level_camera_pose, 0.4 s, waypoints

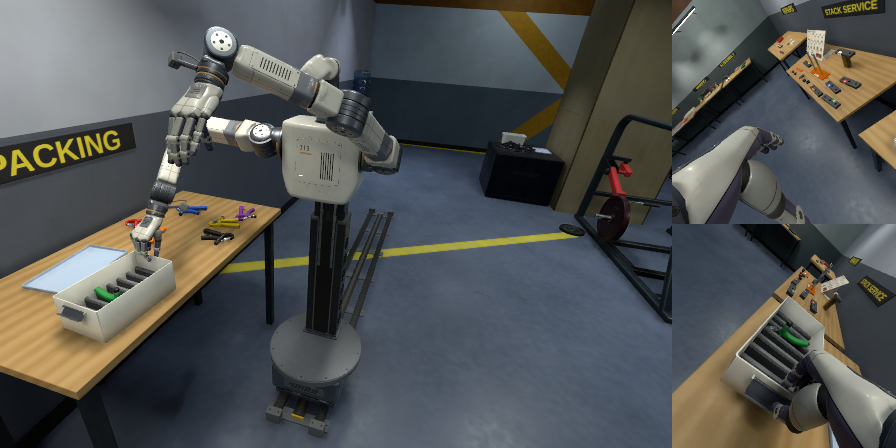R -585 661 1011, 0 100 0, -32 0 -95, 6, tips 15 32 124, 15 63 125, 6 44 74, -10 40 66, -21 39 59. L -288 203 717, 0 100 0, 27 0 96, 96, tips 15 12 123, 21 -106 124, 4 -106 125, -13 -107 122, -28 -104 102. Base. Camera 767, 3 44 90, 100 -7 0
R354665503500600500468500405006t500500500i500500500m500500500r500500500l500500500 L428551429500600500527500596096t500500500i500500500m500500500r500500500l500500500 B500500500

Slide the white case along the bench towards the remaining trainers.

R356666510499600500468500405005i501498500l500500499
